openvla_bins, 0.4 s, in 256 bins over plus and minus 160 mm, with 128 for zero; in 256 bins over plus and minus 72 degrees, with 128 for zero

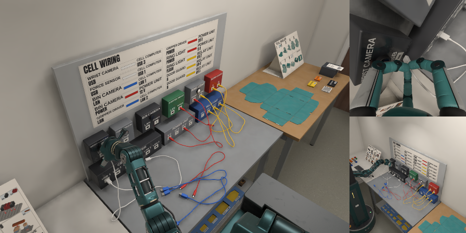R -297 178 1073, -44 41 80, 55 82 -12, 0, tips 0 -3 137, 9 5 142, -9 5 142. Base. Camera 976, 1 -79 -61

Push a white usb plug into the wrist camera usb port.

138 135 121 113 136 116 23 128 128 128 128 128 128 128 128 128 128 128 128
